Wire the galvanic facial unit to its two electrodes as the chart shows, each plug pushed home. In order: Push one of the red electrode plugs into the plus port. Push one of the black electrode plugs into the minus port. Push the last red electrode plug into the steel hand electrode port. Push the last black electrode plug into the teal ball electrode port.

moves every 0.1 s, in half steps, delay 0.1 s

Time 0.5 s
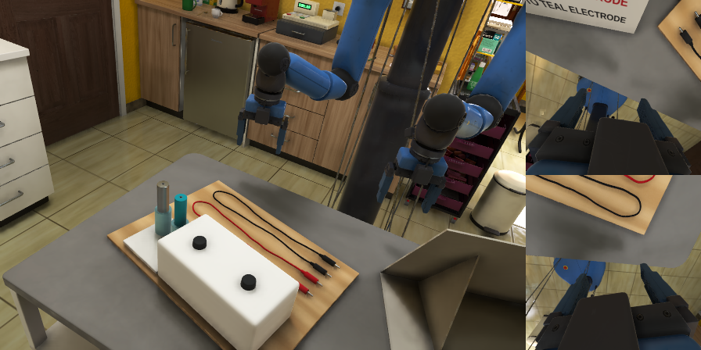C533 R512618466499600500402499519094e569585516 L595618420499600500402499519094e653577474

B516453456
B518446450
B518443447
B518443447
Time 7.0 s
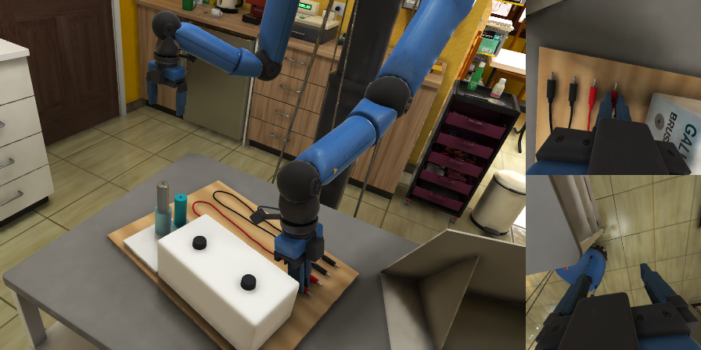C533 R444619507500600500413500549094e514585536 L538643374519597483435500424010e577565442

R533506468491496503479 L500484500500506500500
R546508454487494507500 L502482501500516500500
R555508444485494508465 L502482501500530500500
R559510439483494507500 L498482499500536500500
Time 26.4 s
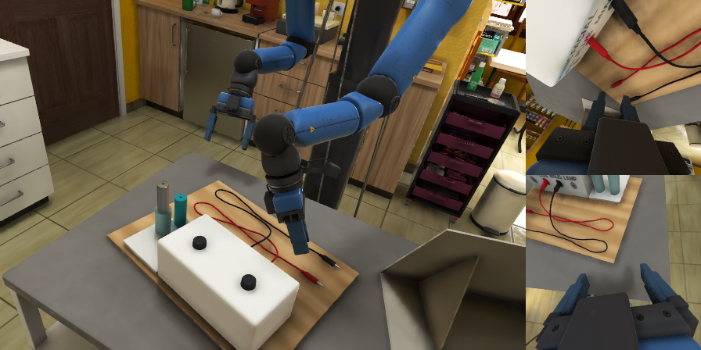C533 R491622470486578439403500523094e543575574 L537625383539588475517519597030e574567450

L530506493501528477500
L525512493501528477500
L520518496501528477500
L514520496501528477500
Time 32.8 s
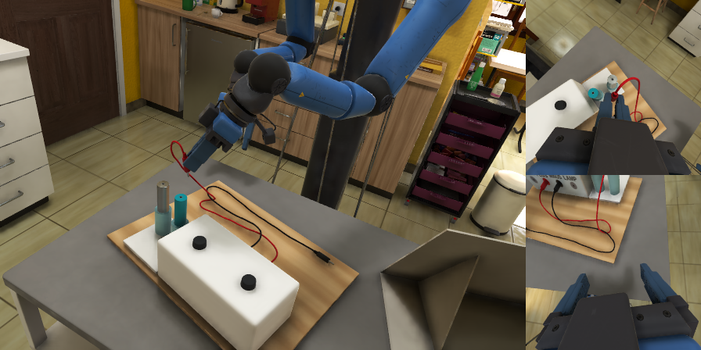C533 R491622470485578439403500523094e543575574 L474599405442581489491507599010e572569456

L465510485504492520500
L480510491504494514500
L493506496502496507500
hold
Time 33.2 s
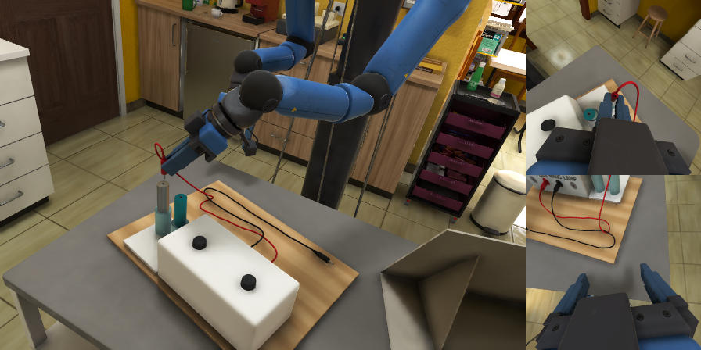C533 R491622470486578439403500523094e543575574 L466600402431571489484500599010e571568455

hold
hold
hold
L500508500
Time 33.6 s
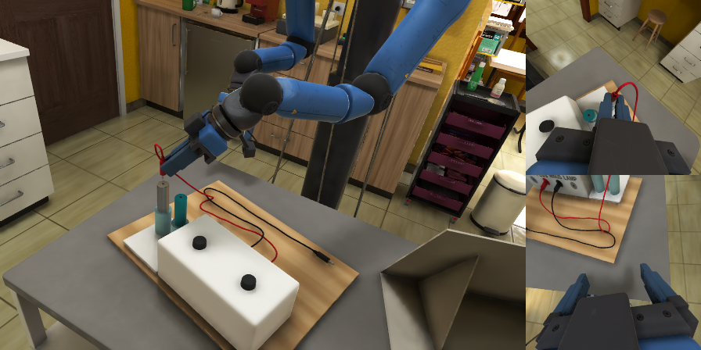C533 R491622470485578439403500523094e543575574 L466601402430571488484500599010e571568455

L499514502499500502500
L499514502
L502514501
L502516501
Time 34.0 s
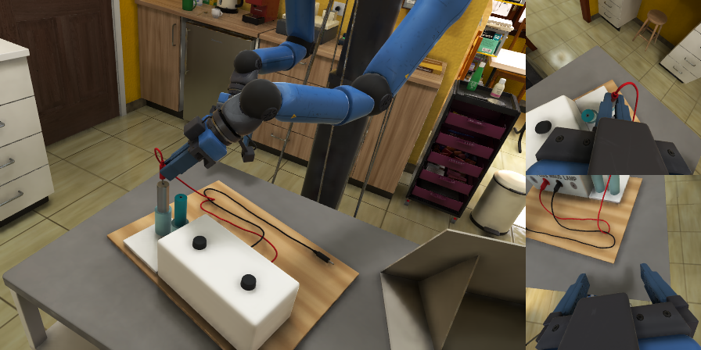C533 R491622470486578439403500523094e543575574 L465603402430570488484500599010e572568455

L502520501
L502528501
L500534500
L502532501
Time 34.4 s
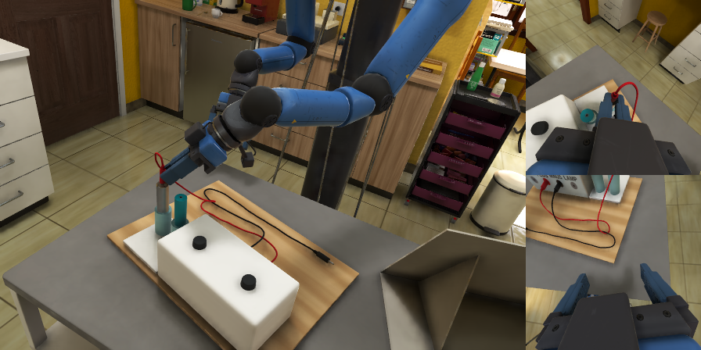C533 R491622471485578439403500523094e543575574 L465606402428569488484500599010e572569456

hold
L500514500
L500504500
L500502500
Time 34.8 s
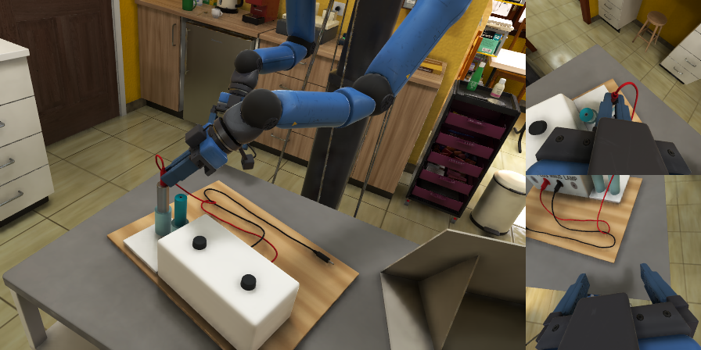C533 R491622471485578439403500523094e543575574 L466607402429569488484500599010e572569456

hold
hold
hold
L500502500501500498520
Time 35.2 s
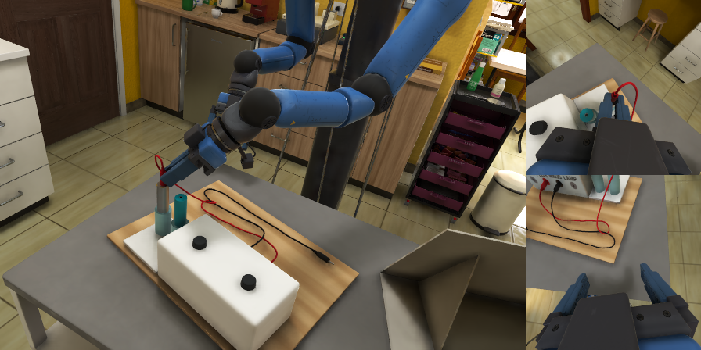C533 R491622470485578439403500523094e542575574 L466607402429570488484500599010e572569456

L500502500
hold
hold
hold
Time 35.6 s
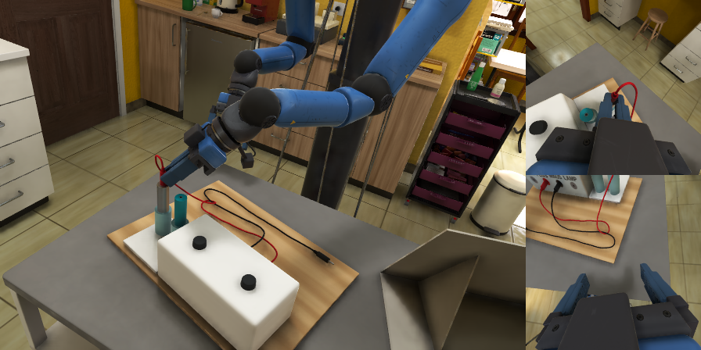C533 R491622470485578439403500523094e543575574 L466607402430570488484500599017e572569455

hold
hold
hold
L510490501
L526476504499502497500
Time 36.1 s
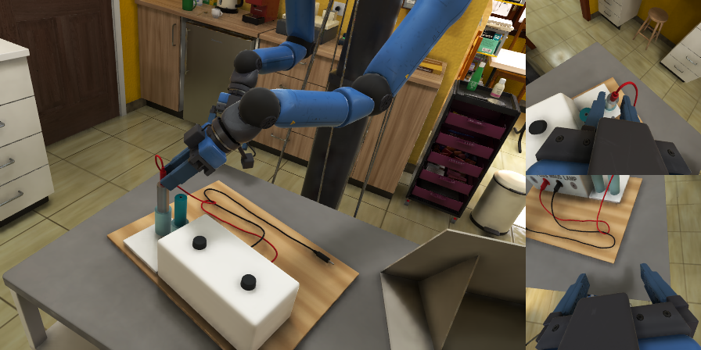C533 R491622470485578439403500523094e543575574 L466607402430571488484500599030e572569455

L544474508495506488500
L558480510493510477500
L566492510491514470500
L568502509492514466500
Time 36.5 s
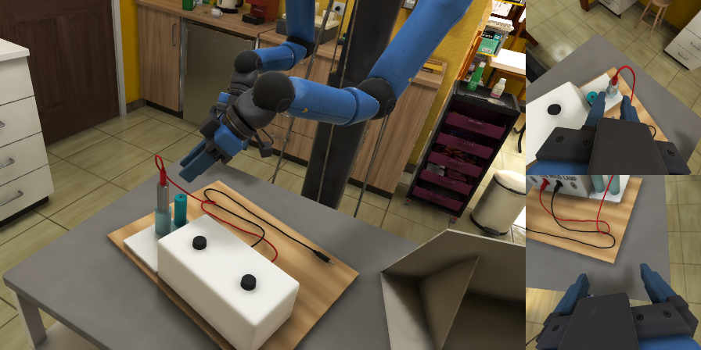C533 R491622470486578439403500523094e543575574 L476602404438578489490506599030e575571457

L570512510492514466500
L570516512490516465500
L570520510490516465500
L570520510490514465500
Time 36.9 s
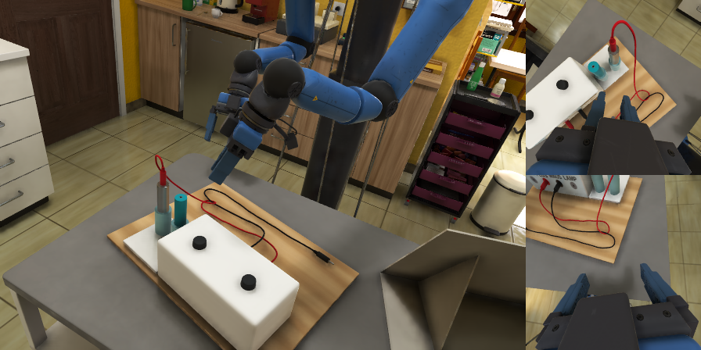C533 R491622470486578439403500523094e543575574 L491605407458590489503514599030e578573459

L572522510490514465500
L570522510490516465500
L568522509492516466500
L568522509492514466500
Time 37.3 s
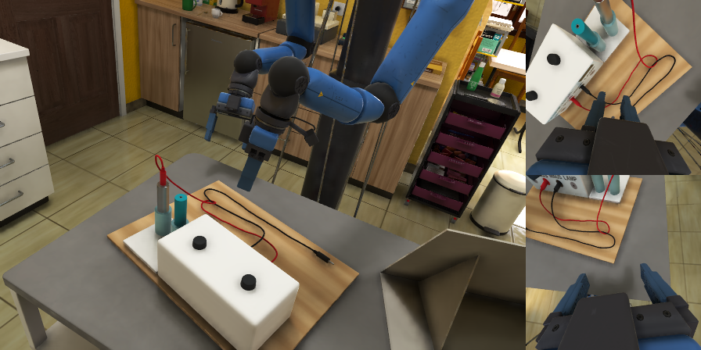C533 R491622470486578439403500523094e543575574 L507610409481597485518518597030e580575461

L569522507490514465500
L570524505490514465500
L568524503490514465500
L568526498490514465500
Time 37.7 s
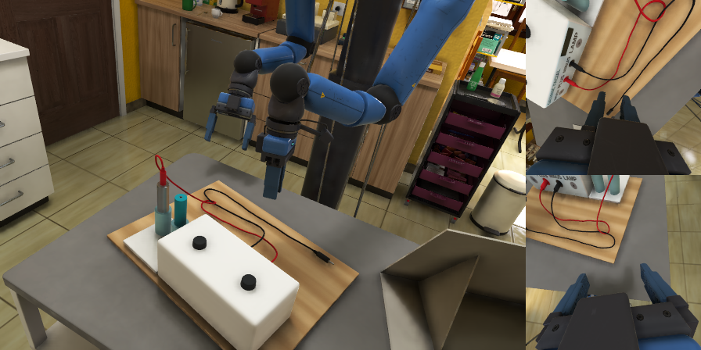C533 R491622470486578439403500523094e543575574 L522615410504598479533518592030e584577465

L564526491490514465500
L563530486492516466500
L560532481491516468500
L556532476489514467500
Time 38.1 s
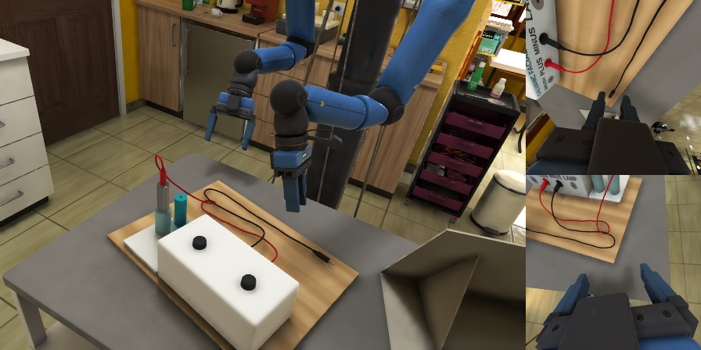C533 R491622470486578439403500523094e543575574 L536621408526592471548514586030e587579468

L553532473489514467500
L549532469489514467500
L546532468491514468500
L539530470493512470500
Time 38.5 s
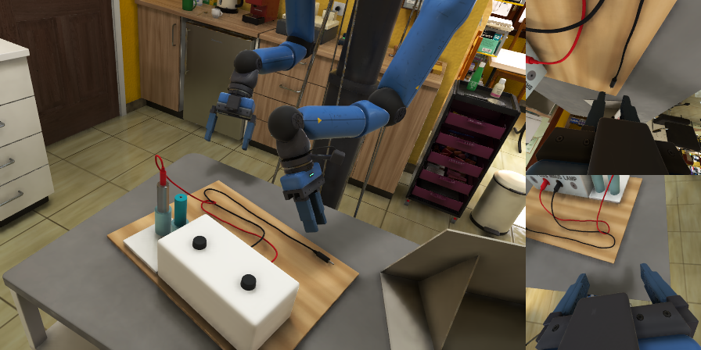C533 R491622470485578439403500523094e543575574 L548629402544581461560507580030e589580469

L529522474493510477500
L521516481495508484500
L511510491497504491500
L505504497
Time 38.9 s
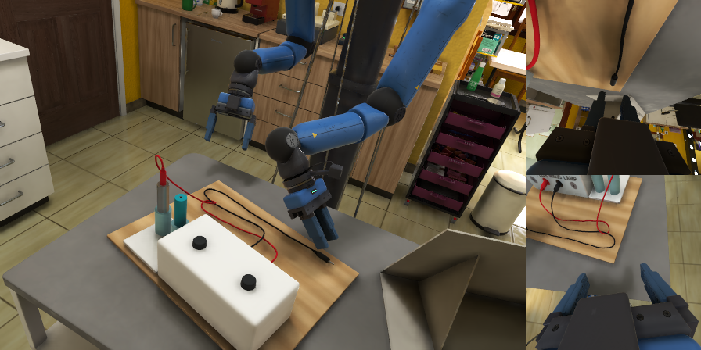C533 R491622470485578439403500523094e543575574 L554633396553571454566499575030e588579468

hold
hold
hold
hold
L499510497500500500494
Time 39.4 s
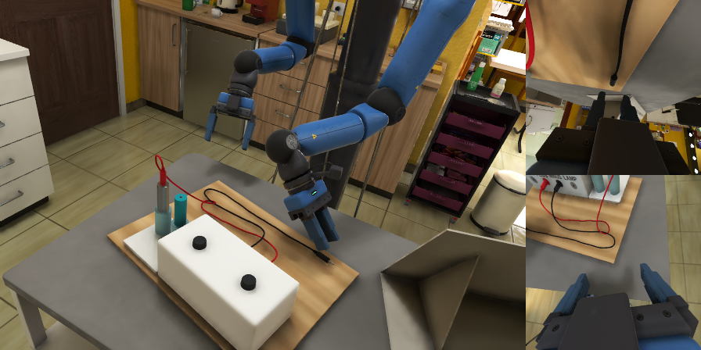C533 R491622470485578439403500523094e543575574 L554634396554571454566499575030e588579468

L497522495
L497528495499500502500
L497530497
L498524499
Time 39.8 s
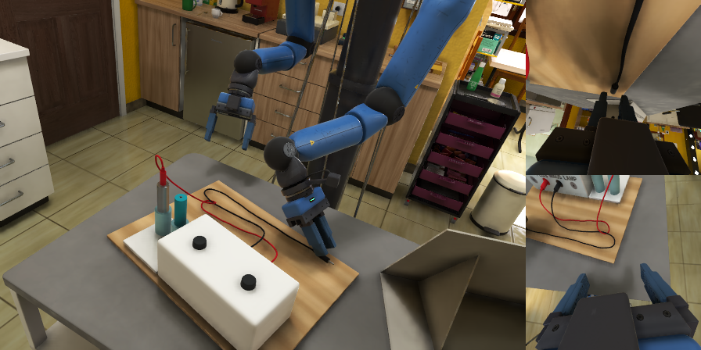C533 R491622470485578439403500523094e543575574 L554639395553571454566500575024e587579467

L500514500
hold
hold
L500500500500500500476
hold
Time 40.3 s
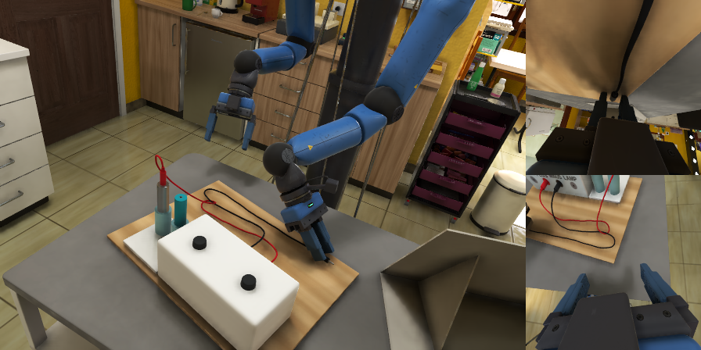C533 R491622470485578439403500523094e543575574 L554641395553571453566500575024e586578466

hold
hold
hold
hold
hold
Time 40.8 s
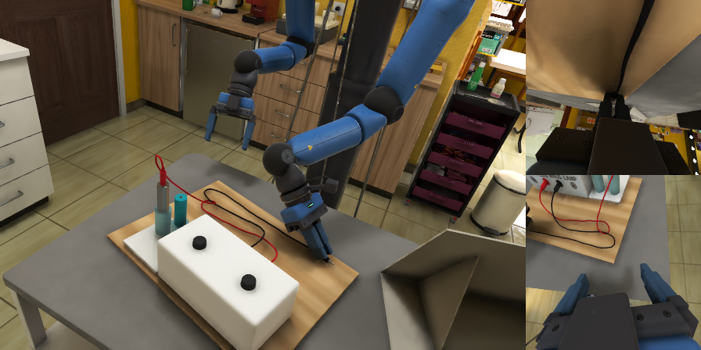C533 R491622470486578439403500523094e543575574 L554641395553571453566500575010e586578466

hold
L499480502501498504500
L499460502503496511500
L495448503506492521500
L486444504508488528500
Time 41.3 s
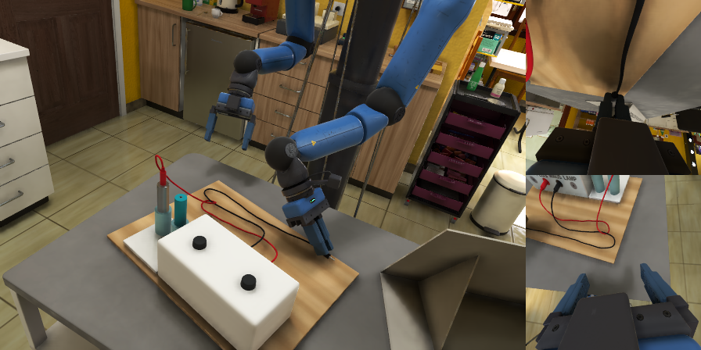C533 R491622470486578439403500523094e543575574 L553637396551574455565502576010e588579467

L476444503509486530500
L466448502509484530500
L455454503509484532500
L448458505511486533500
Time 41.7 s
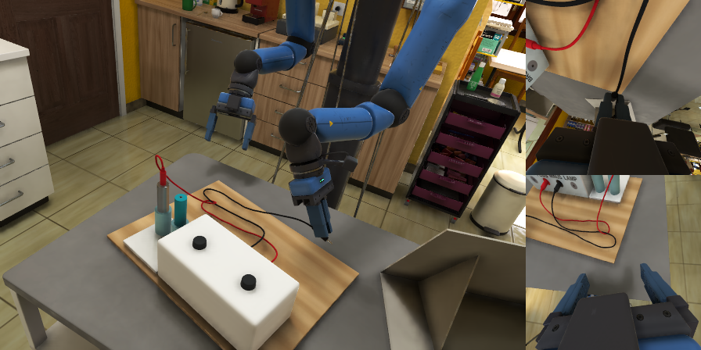C533 R491622470485578439403500523094e543575574 L549625396536586464555511583010e590580467

L444464505511486533500
L440466504509486532500
L438470504509486532500
L434474502511486533500
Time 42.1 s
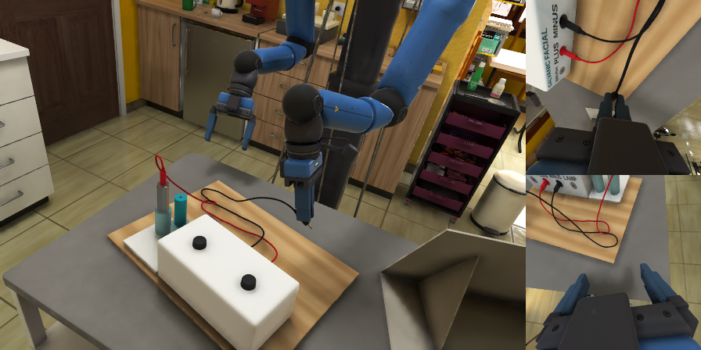C533 R491622470486578439403500523094e543575574 L536617397517595474542517589010e586577463

L434476502511486533500
L434474502509484532500
L434474502509486532500
L434472504511486533500
